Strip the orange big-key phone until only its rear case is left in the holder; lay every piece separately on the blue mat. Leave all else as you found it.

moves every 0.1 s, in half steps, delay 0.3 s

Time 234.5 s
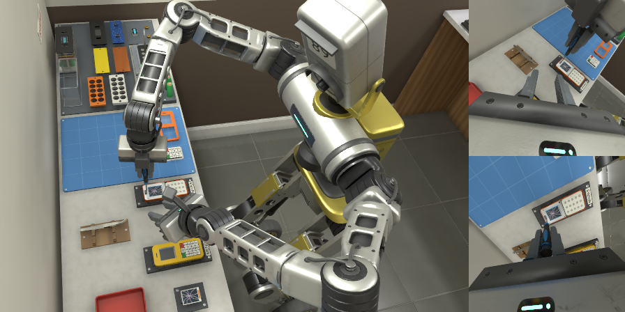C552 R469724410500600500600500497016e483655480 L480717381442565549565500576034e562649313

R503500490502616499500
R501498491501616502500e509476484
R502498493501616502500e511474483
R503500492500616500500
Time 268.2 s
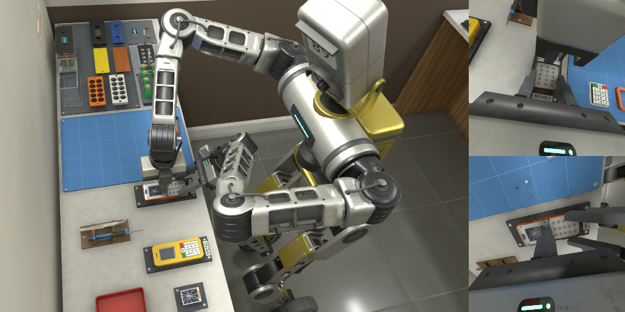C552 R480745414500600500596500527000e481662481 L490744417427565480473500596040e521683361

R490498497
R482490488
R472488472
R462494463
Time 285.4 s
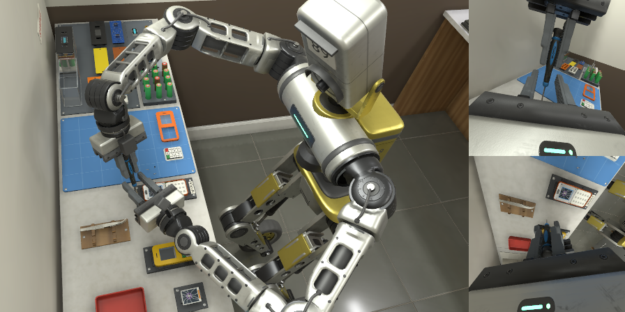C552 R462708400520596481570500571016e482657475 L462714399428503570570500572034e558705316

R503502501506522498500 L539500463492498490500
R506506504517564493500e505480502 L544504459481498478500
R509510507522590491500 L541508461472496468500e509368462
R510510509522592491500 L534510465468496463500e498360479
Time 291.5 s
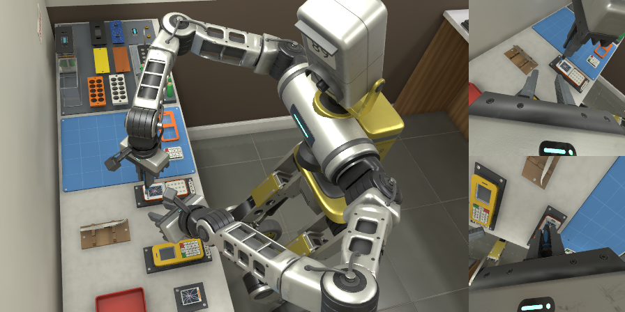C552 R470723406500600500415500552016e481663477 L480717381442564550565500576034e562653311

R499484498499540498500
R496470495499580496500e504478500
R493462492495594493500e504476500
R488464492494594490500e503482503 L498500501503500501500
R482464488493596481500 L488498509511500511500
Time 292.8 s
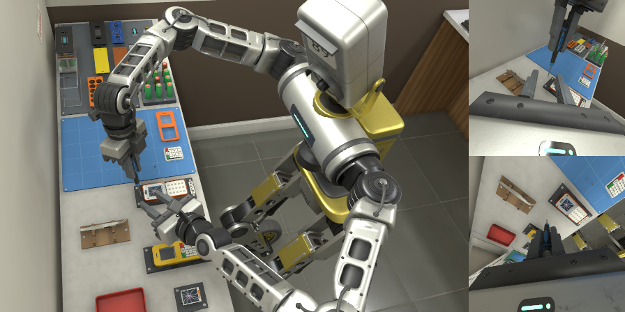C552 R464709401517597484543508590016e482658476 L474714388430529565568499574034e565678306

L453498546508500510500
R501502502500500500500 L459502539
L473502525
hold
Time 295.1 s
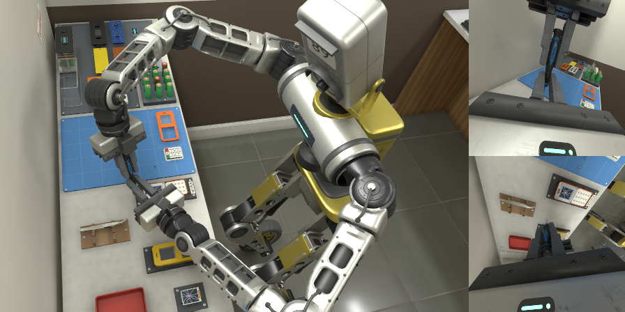C552 R462708399520596480570500572030e482657475 L462713399428504569569500572010e557703316

R492462507
R488438518501504502500
R485428534503510503500
R491444553511522506500
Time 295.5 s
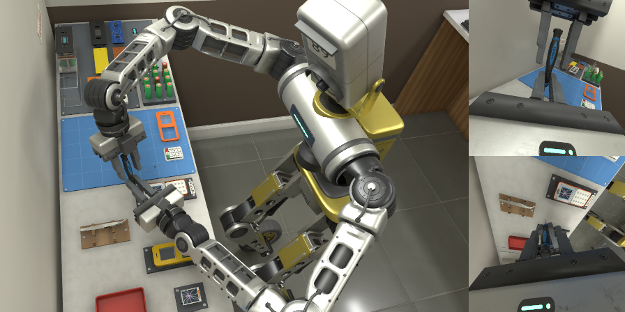C552 R462707400520596481570500572034e482656475 L462713399428504569569500572010e557703316

R503496574520540512500
R517548588525550514500 L495506493500494494500
R519578587525552514500 L495512491497488482500
R517590571522544513479e506504549 L490522485492478469500e504516505
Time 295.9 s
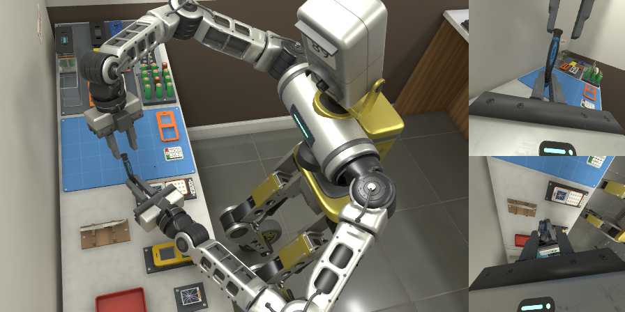C552 R459694407516597483576499566034e484650479 L462713400428504570570500572010e557703316

R513598544514530508500e499514524 L489530476490470457500e495516510
R509596522508516503500 L487536471489464449500
R505578507 L488538468487462445500
R502552499501502502500 L488536470485462446500
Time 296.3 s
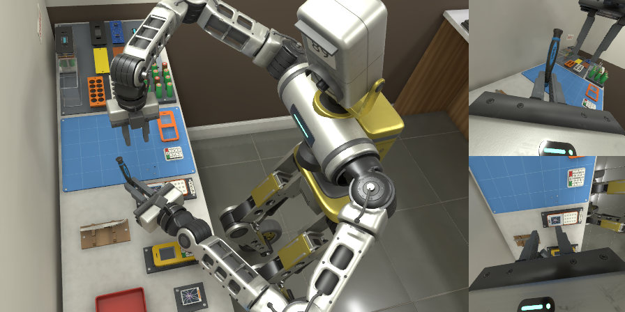C552 R463708424502600497594499535025e486649494 L461716397424515563563494578010e558705316

R501524497 L492538469485462446500
R500506500 L494538468487462443500
L496538467487462443500
L497536469485462446500
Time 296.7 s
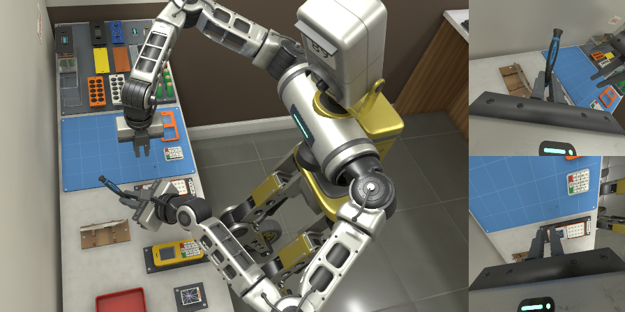C552 R464725427500600500596500527013e485654494 L458723391423551538534483592010e552705320

L499534470485462446500
L503534473488464447500
L502538478489468455500
L502542482491476467500
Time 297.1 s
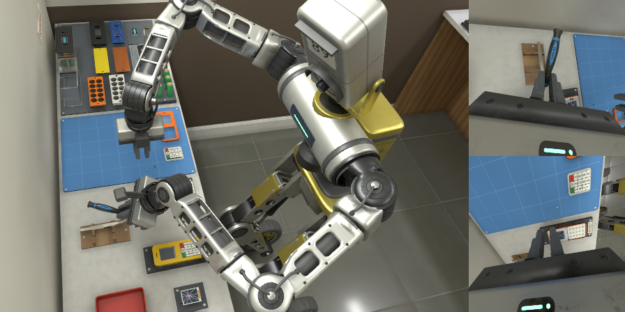C552 R464725427500600500596500527013e485655494 L457732384443582512500486599010e540698329

L501544491495488482500
L500542496
L499534498
L500522500
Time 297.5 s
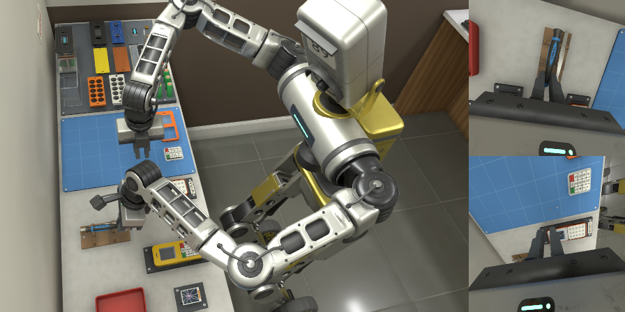C552 R464725427500600500596500527013e485655494 L457740380473596494474499597010e530693341

hold
L500502500500500500516
hold
hold
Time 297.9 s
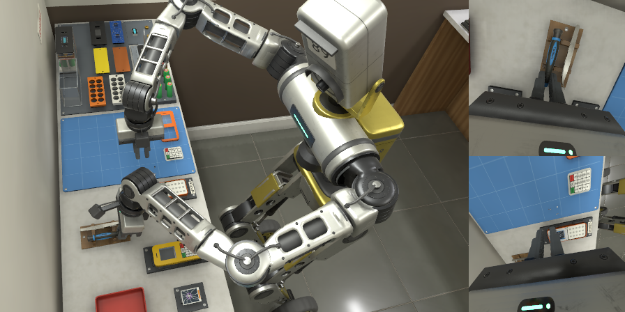C552 R464725427500600500596500527013e485655494 L457747379475597493472500596010e530696342

hold
hold
hold
L503470501
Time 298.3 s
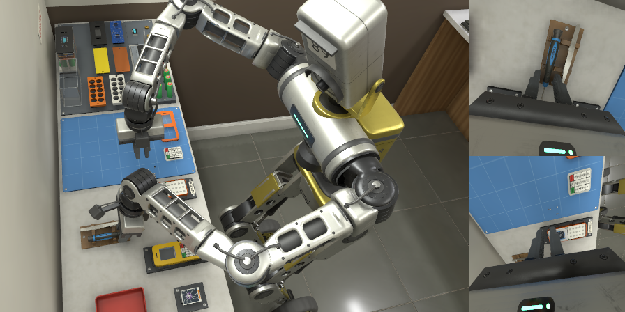C552 R464725427500600500596500527013e485655494 L457747379475597493472500596026e530696342

L508444503499500503514
L537442513497500510500e513490472
R500502496 L572460526495500515500e528508457
R505512481 L594478532493500520500e534514455
R512526463 L602494538492498524500e531518464
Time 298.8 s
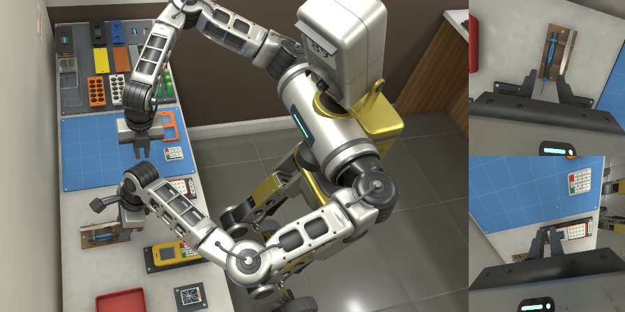C552 R464725427500600500596500527013e485655494 L459739380474596493473500596040e530693341

R518540446 L599504550492498529500e520526486
R520548434 L586506567491498533500e497514510
R520548434 L562510588487500539500e462486547
R518546442499498498500 L538514599486500542500e436458583
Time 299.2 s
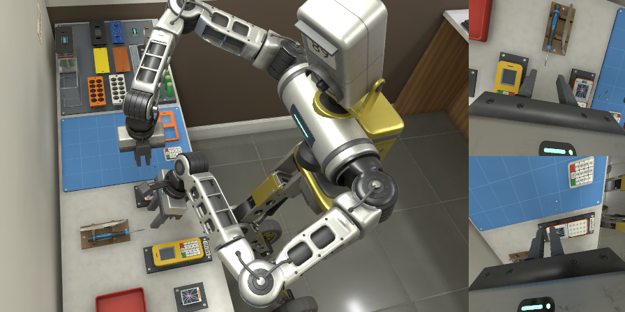C552 R466729421500600500596500527013e484656490 L479735387458590488472500596040e536696332

R512542459 L517520600488500537500e432452606
R506536476500500500500 L501522590493500526500e445456612
R503520492 L492526563497500514500e466466584
R502506499 L491530533e483478551
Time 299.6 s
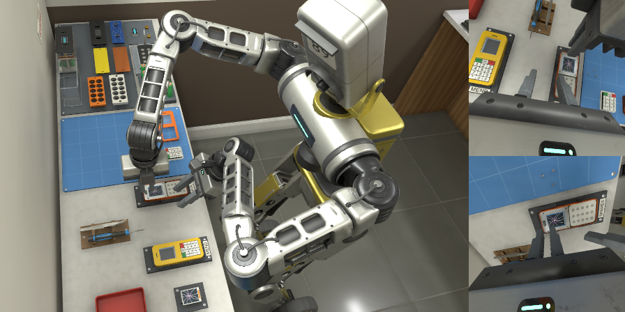C552 R470739408501600500596499528013e481661476 L491738406434572481472500596040e530694341

L496528512e493488526
L500520504e497496510
L502512499e499496503
L502512499
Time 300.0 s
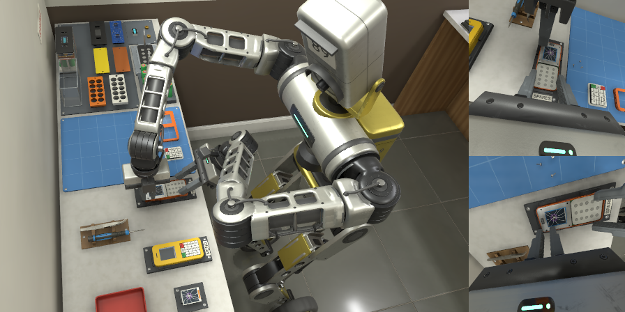C552 R470743406500600500596500528013e481663473 L490744417427565479472500596040e522686360

hold
hold
hold
R497508499
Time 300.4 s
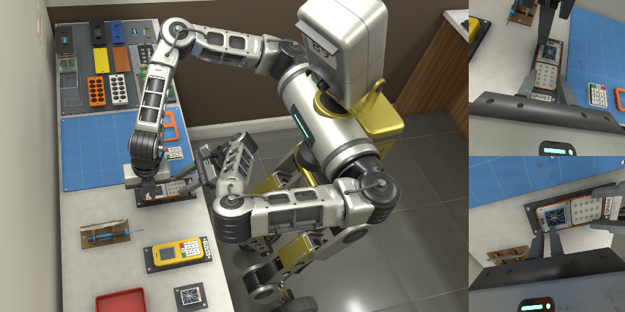C552 R470743406500600500596500528013e481663473 L489744418426564479472499596040e521685362

R497516499
R498516501
R498510501
hold
R498504501498500501487
hold
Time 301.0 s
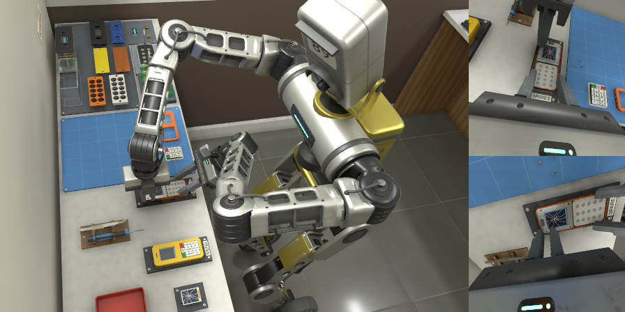C552 R470745406500600500596500528013e481665472 L489744418426564479472499596040e521685362

hold
hold
hold
hold
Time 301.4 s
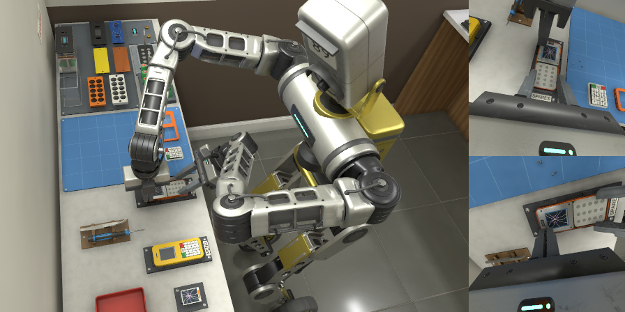C552 R470745406500600499596500528003e481665473 L489744418426564479472499596040e521685362

hold
R498498501
R498494501
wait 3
R500498500
hold
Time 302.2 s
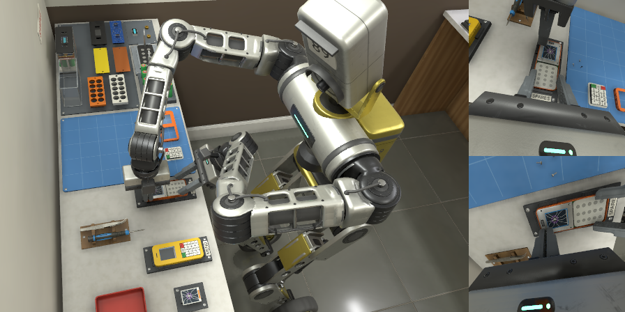C552 R470745406500600499596500528003e481664473 L489744418426564479472499596040e521685362

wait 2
R498492501
R497484503 L502510499
R495484521 L502500499
R492494546 L502490499e497478499
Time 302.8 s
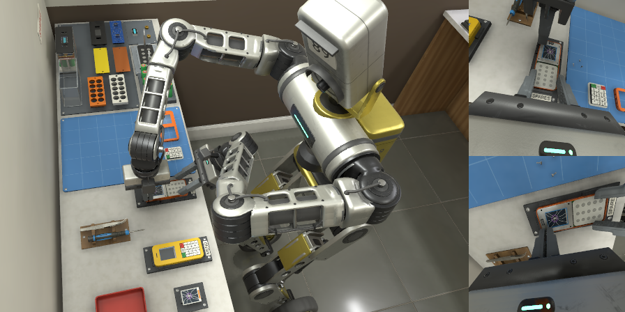C552 R470744406500600500596500528003e481664473 L489744418426564479472499596040e521685362

R486502570 L504490500502500493500e497474499
R485508583 L507494502501500491460e498480501
R487516576 L508500503503500490500
R490524557 L508500503503502490500
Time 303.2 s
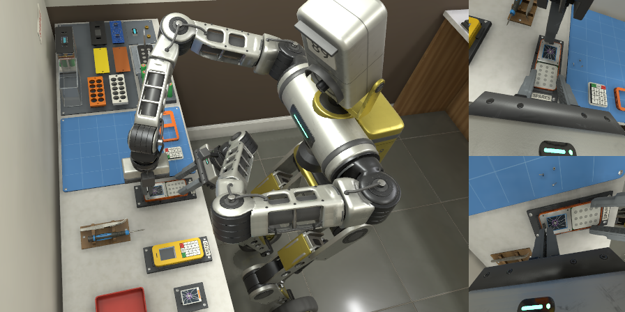C552 R469742413500600499596500528003e481662482 L490743417427565479472499596040e521682362

R494526530502500499500e501504514
R499526509
hold
R499506498500500500510
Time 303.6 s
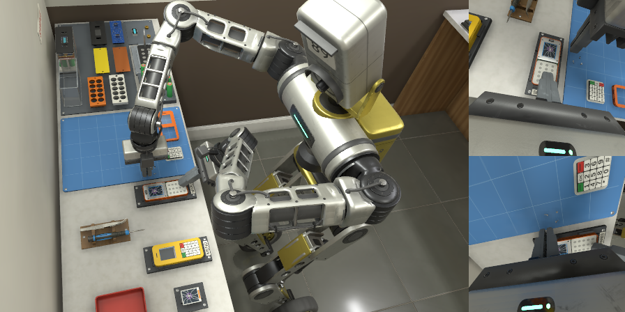C552 R466745426500600499596500528003e482663492 L491743418431570480473500596000e521680361

hold
hold
R500500500
hold
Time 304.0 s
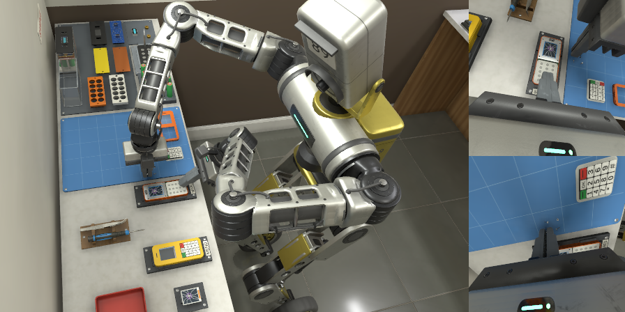C552 R466748428500600500596500528013e482664492 L491743418432571481473500596000e521680361

hold
hold
R501478497500494500540 L500508500
R502458495501482502540 L502514499
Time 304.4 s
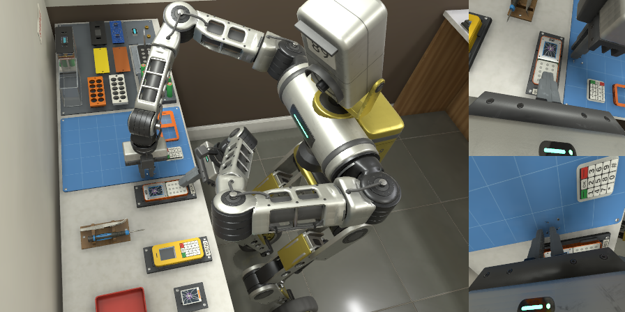C552 R466748428500600500596500528013e482664492 L491743418432571481473500596000e521680361

R506462487501462504530 L502512499
R508480482501446504500 L500508500
R509488479504438505500 L500506500
R509490479502434506500 L500508500
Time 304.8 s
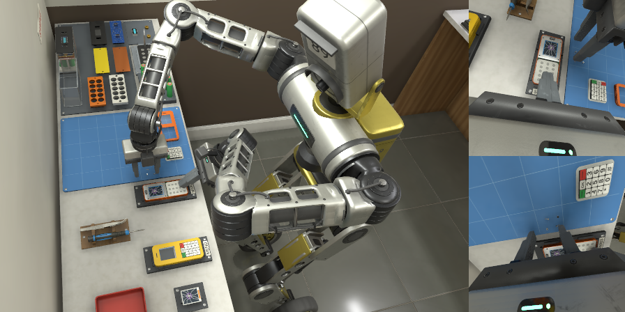C552 R466743427499600500593501537060e483661492 L492744418432571481473500596000e521681361

R508488477502434506500
R509490479504434505500e500490483
R508488477504434505500e500490483
R507488478501434504500e500494489
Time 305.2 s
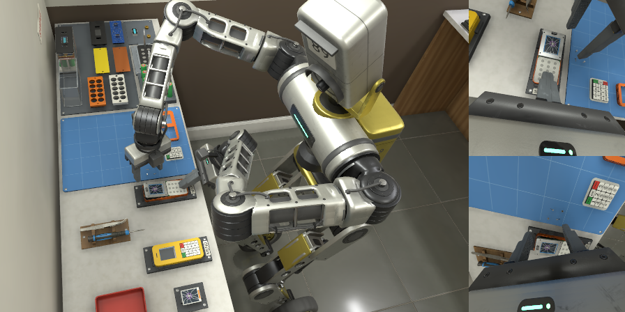C552 R468740423496600501571503571061e482661489 L491745418431570481473500596000e521681361

R508490477501436504500e500496489
R508490477502436506500e500494489
R509490479502438506500
R508494482501442504500
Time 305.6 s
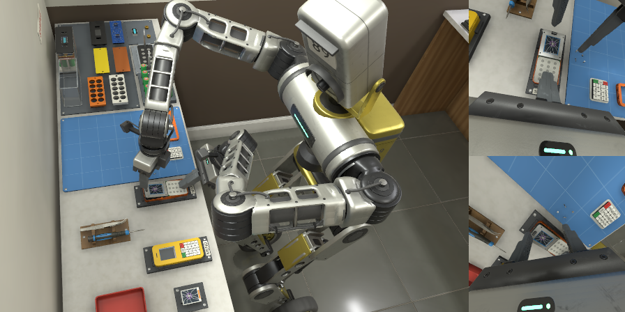C552 R470737418492600500528502596061e482659486 L491745418431570481473500596000e521681361

R506514487501460502500
R503532492501478502500
R500528496501490502500
hold
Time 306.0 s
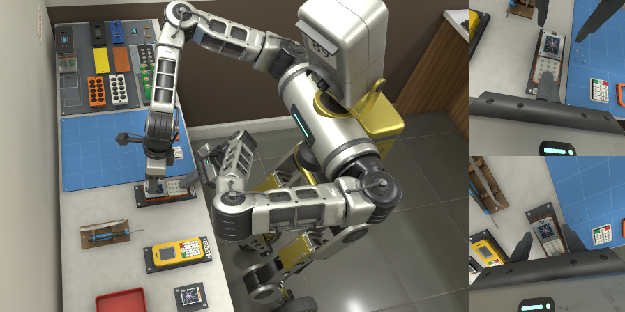C552 R472736413489599497479501598061e482659483 L491745418431570481473500596000e521681361

hold
hold
R498500501
hold
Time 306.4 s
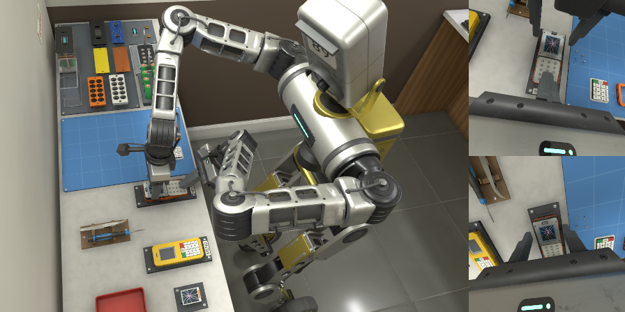C552 R473740412488599496472500596061e481661482 L491745418431570481473500596000e521681361

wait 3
R500512500
R503522501501500502500
R503522501
R500516500
R498508501
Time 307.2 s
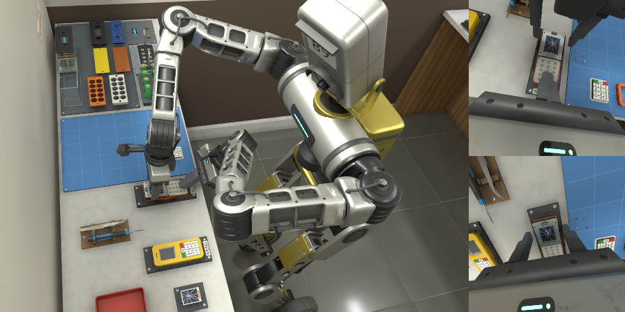C552 R473742412487599496473500596061e481662482 L491745418431570481473500596000e521681361

hold
R500500500500500500484
hold
hold
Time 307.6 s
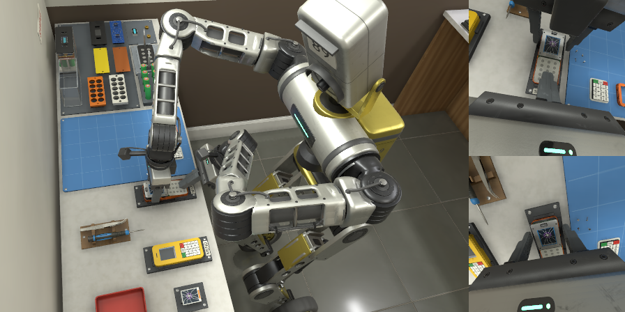C552 R473744413487599497472500596061e481663481 L491745418431570481473500596000e521681361

hold
R500500500500500500494
hold
L503504501
L512490504
L526476507
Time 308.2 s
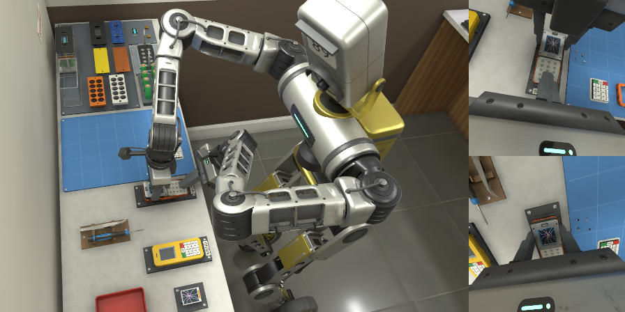C552 R473744413487599497472500596048e481663481 L491745418431570481473500596000e521681361

L527468509
L524472508
R500490500 L512482504
R500480500 L504494500
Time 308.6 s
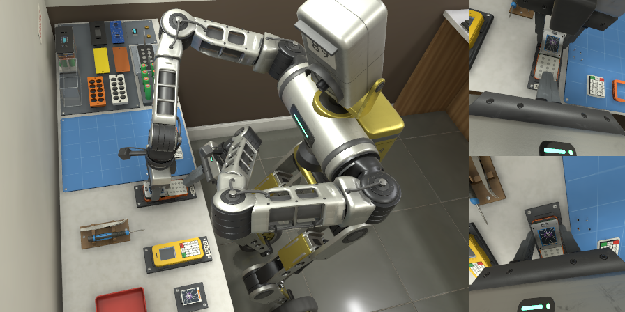C552 R473744413487599497472500596048e481663481 L495742419432571481473500596000e521680362

R500474500
R500476500
R500486500
hold
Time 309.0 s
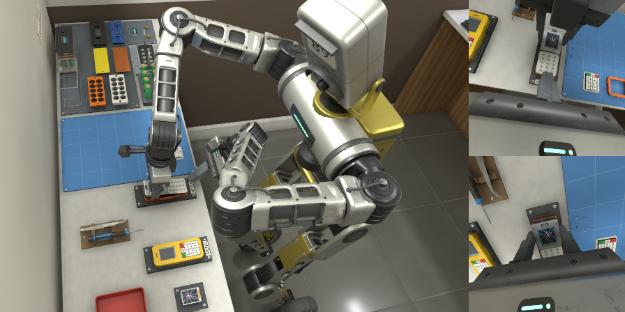C552 R473741413487599497472500596048e481662482 L497738419432571481473500596000e521679362

hold
R494488513501514502500
R490480530501528502500
R486484546500546500500e507482534
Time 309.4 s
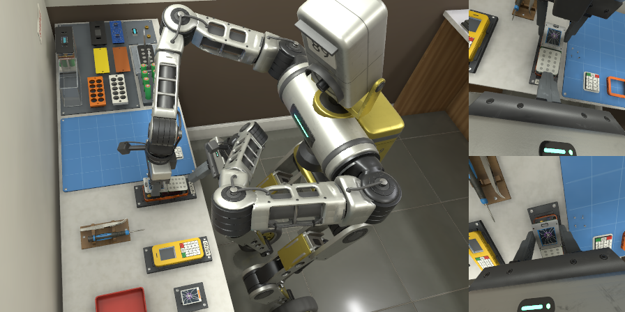C552 R473739413487599497472500596048e482660483 L497738419432571481473500596000e521679363

R483496560500558500500
R479502568501566502500
R480504570503568501500
R479502568503568501500
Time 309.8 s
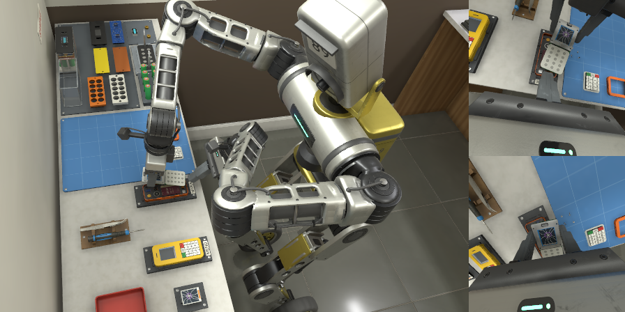C552 R470736420486599500498500600048e482658487 L497738420432571481473500596000e521679363

R479502568503566501500 L499500496
R480502570501566502500e513496540 L491500476
R482502569501568502500 L480498450501500497500
R483502567503568501500 L477496425504498488500
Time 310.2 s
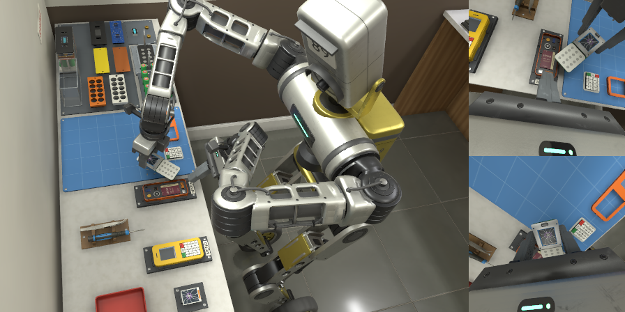C552 R466737437488599509552499586048e485658499 L497739419432571481473500596000e521679362

R480504566503566503500 L477492408505498479500
R481508561504560505500 L483488400508500471500
R485512551508550505500 L490482397510500466540
R491520533517528506500 L500480395511500468500
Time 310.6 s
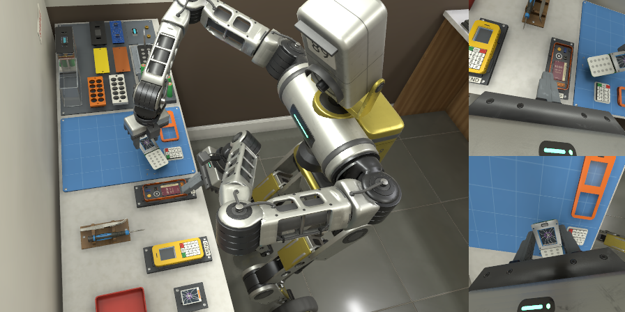C552 R462737450492599515583499555048e487658505 L493738407436575481472500596000e523676352

R497524514525510510500e483514466 L506482393510500475500
R502506499531500509500e478510449 L514482392505500481500
R503484490534500510500 L521482393503500486500
R504474488534500510500 L523484399503500490500
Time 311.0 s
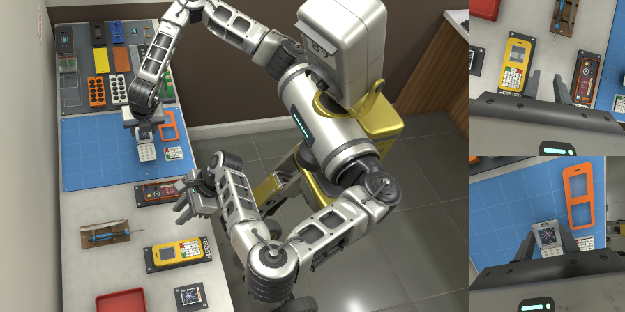C552 R460741459493596526596499528048e488659508 L492734385455589487472500596039e536669328

R504474488534500510500 L520486408501498491500
R504478488531500509500 L516488430502498493500
R504482488527500509500 L510492449500500494500
R503490492517498504500 L506496472
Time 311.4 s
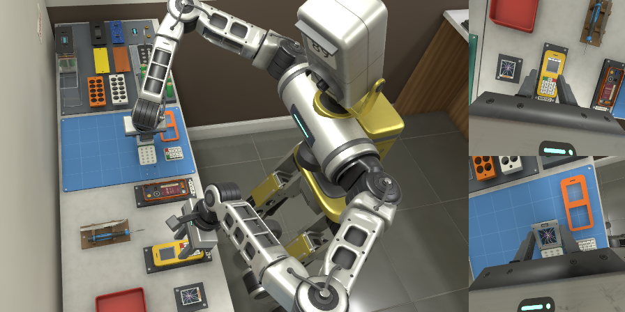C552 R460738458486586549596500528048e484659496 L496731362464593490472499596040e555667312

R500496500
R494500517 L500500500500500500500
R491500531
R488500537
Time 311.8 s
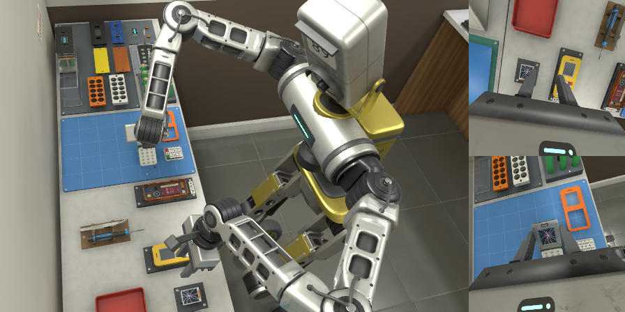C552 R461734455482576562596500528048e482658484 L497729353467594490472500596040e564667307

R488500537
R489500539
R489500539
R488500537
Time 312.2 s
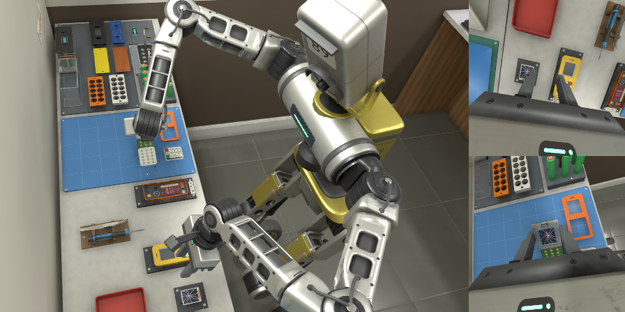C552 R459734462482577562596500528048e483658489 L497729353467594491472500596040e564667306

R490500534
R493500522e505494513
hold
hold
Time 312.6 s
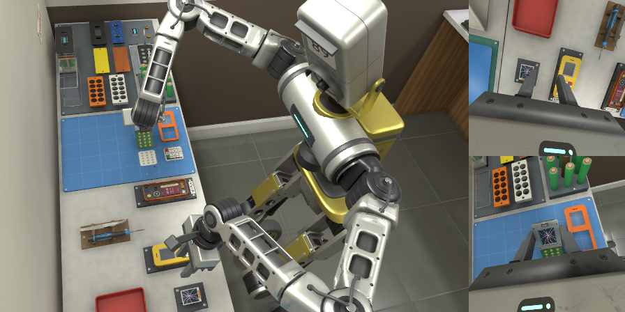C552 R456734471482577562596500528048e485657497 L497729353467594491472500596040e564667307

hold
hold
R498512507485502495500
R496526512469502491500e516528569
R495536519454500488500e529540598
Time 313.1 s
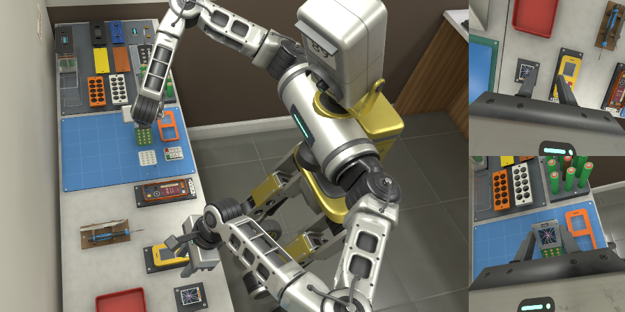C552 R456734472482577562596499528048e485657498 L497729353467594490472500596040e564667307

R495542519447500484500
R495542515447500484500
R497540510449500485500
R498532505461500489500
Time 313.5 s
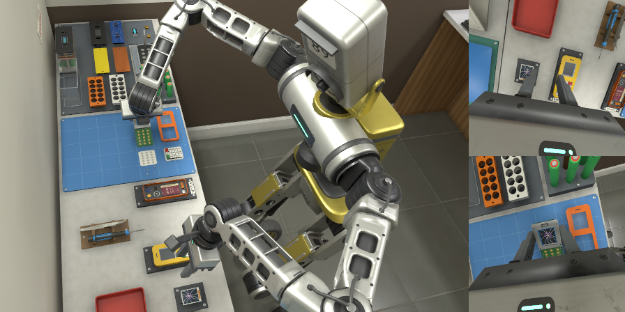C552 R456739474487589545596500528048e489661510 L497729353467594491472500596040e564667307

R499522503473500491500
R498512501483500494500
R500508500489500498500
R500504500
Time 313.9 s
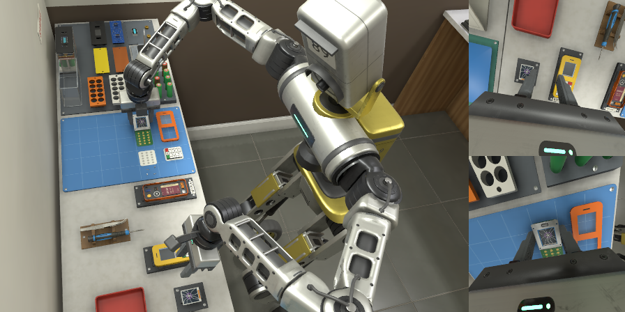C552 R455748477498600508596500528048e498669526 L497729353467594490472500596040e564667307

R500502500499500498510
R501502502499500498508
R501502502500500500500
hold
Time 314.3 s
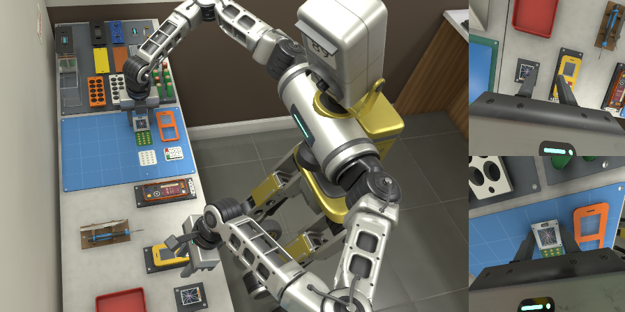C552 R455749477500600501596500528048e499670528 L497729353467594490472500596040e564667307

hold
hold
R502504499
hold
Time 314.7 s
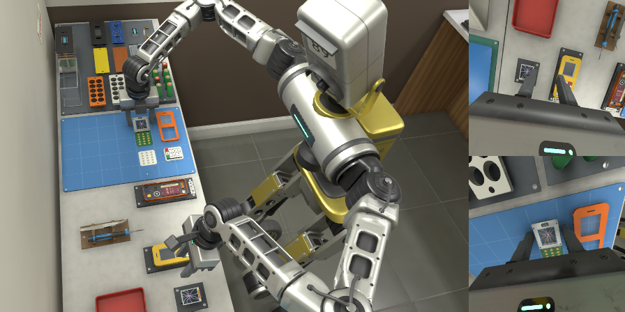C552 R455749477500600501596500528056e499670528 L497729353467594490472500596040e564667307

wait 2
R502498499513500501500
R503490497528500506500
R502488493542500514500
R501488491551500517500
R500488489556500517500
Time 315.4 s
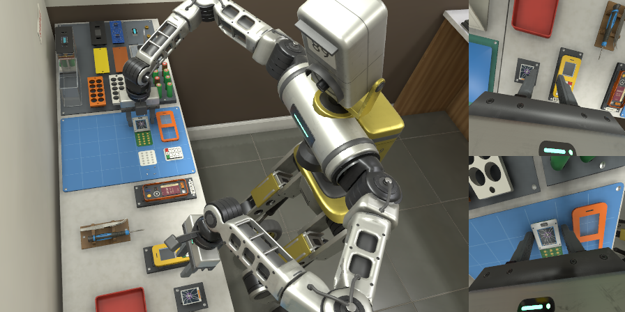C552 R455749477499600508596499528056e498670527 L497729353467594490472500596040e564667307

R502488489553500516500e457500416 L500500500
R501490491542500514500e469506431
R502494495529500508500e480504448
R501496497517500504500
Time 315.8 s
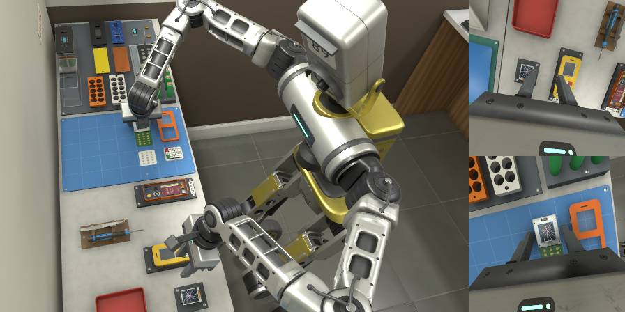C552 R455746475488589544596500528056e489666513 L497729353467594490472500596040e564667307

hold
hold
hold
hold
